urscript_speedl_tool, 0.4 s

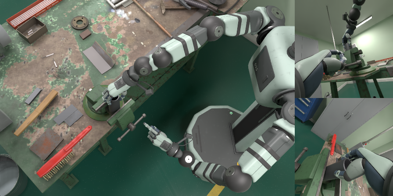R -85 963 457, -15 99 -8, -89 -17 -41, 37, tips 12 16 104, 17 63 105, 4 68 105, -11 66 102. L 63 1091 386, -60 35 72, 59 80 10, 0, tips 28 -66 79, 24 -92 102, 4 -34 53, -8 -32 49. Camera 2002, 4 90 44, 100 -5 0

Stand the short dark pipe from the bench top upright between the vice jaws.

speedl(in_tool([0.000, -0.001, 0.007, 0.00, 0.00, 0.00]), a=5) # right
rq_move(186) # right
set_thumb([0.000, 0.000, 0.000]) # right
set_index([0.000, 0.000, 0.000]) # right
set_middle([0.000, 0.000, 0.000]) # right
set_ring([0.000, 0.000, 0.000]) # right
speedl(in_tool([0.000, 0.000, 0.000, 0.00, 0.00, 0.00]), a=5) # left
rq_move(255) # left
set_thumb([0.000, 0.000, 0.000]) # left
set_index([0.000, 0.000, 0.000]) # left
set_middle([0.000, 0.000, 0.000]) # left
set_ring([0.000, 0.000, 0.000]) # left
